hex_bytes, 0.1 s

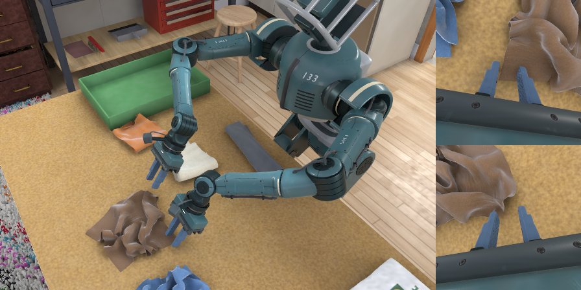R -193 948 839, -48 81 -32, -50 5 86, 32. L -119 982 657, -48 85 -22, -51 -6 86, 30. Base. Camera 999, 0 69 73, 100 -1 0

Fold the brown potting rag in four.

800800800800800800B5D80080C8017F98027F8C22800800800
